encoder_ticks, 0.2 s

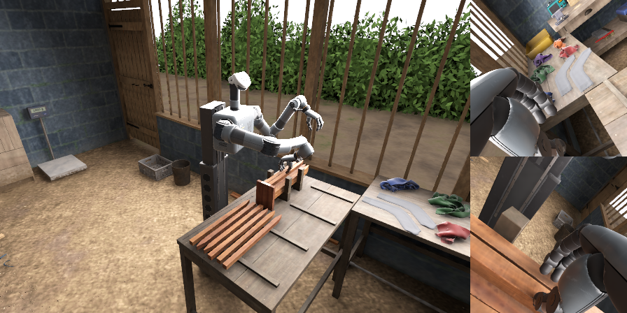R joints 82 22 -84 86 130 -81 -97, 375 87 952, -14 2 -99, -97 19 14, 24, tips 17 27 123, 25 67 124, 6 67 123, -14 66 121. L joints 9 38 28 136 53 -100 6, 478 377 1169, 19 -4 -98, -96 18 -20, 32, tips 17 -23 123, 26 -71 125, 6 -71 124, -15 -72 121. Torso joints 724. Base. Camera 804 -1440 1815, -41 80 -44, 89 46 0
2984,2303,1090,3029,3533,1130,939,24,17,27,123,25,67,124,6,67,123,-14,66,121,2146,2475,2367,3591,2648,909,2120,32,17,-23,123,26,-71,125,6,-71,124,-15,-72,121,724,0,0,2048

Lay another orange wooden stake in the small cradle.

2936,2262,1112,2914,3593,1049,879,30,17,23,123,25,70,124,6,70,123,-14,71,121,2143,2472,2366,3590,2646,913,2117,32,17,-22,123,25,-71,125,6,-71,124,-15,-72,121,726,0,0,2048
